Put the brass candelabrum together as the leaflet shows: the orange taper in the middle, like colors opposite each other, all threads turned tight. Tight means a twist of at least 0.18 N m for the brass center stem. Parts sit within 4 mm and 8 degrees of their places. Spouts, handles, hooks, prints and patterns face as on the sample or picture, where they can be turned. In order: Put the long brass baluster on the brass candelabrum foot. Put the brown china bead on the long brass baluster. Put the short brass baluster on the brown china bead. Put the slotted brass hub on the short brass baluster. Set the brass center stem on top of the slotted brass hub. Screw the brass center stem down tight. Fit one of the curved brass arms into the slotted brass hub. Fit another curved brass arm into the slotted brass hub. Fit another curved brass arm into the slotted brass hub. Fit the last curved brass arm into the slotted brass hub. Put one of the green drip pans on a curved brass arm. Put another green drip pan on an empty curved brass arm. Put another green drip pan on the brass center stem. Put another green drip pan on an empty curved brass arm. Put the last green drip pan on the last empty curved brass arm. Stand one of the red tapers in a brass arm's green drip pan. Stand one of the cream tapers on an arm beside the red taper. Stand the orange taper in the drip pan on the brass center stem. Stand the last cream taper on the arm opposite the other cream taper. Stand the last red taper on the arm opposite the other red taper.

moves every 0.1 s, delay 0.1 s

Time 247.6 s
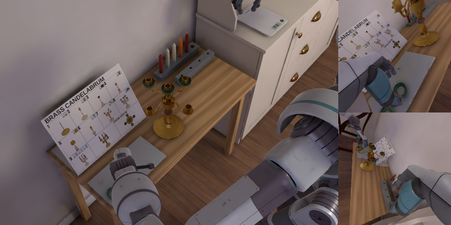C552 R584767598500600500401500485038t522529653i530587655m505587655e718707578 L456853445500600501532501405068t522486653i530398655m506398655e504750326

L499513496500501500500
L499519496
L499521498
L500518500
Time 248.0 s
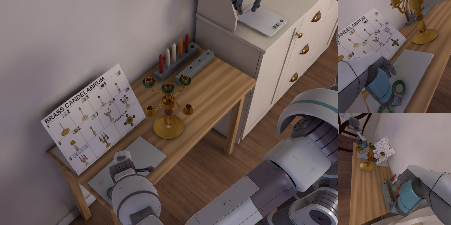C552 R584767598500600500401500485038t522529653i530587655m505587655e718707578 L456857444500600501531501405068t522486653i530398655m506398655e504752326

L500512500
L499507500
L500505500
hold
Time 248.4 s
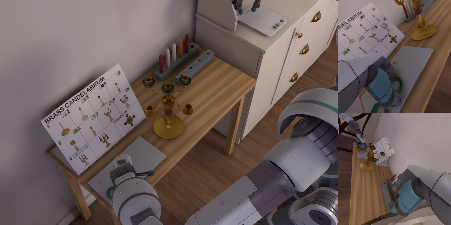C552 R584767598500600500401500485038t522529653i530587655m505587655e718707578 L456864443500600501531501405068t522486653i530398655m506398655e505755328

hold
hold
Lt500498501i500501500m500502500
Lt500494501i500505500m500505500
L500502500t500495500
